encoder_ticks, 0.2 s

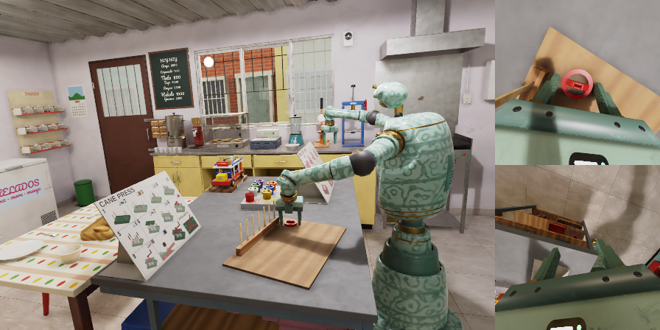R joints 114 44 -97 60 140 -122 96, 592 -392 1077, 0 0 -100, -62 -78 0, 69. L joints 111 94 -119 89 129 -80 -53, 382 550 884, 12 -26 -96, -92 -40 -1, 66. Torso joints 302. Base. Camera -239 1610 1413, 61 -77 -21, -79 -61 -7
3342,2552,942,2726,3638,662,3138,69,3309,3113,692,3064,3513,1139,1441,66,302,0,0,2048

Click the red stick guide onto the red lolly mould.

3341,2552,942,2726,3638,662,3137,69,3310,3112,693,3063,3514,1138,1441,42,302,0,0,2048
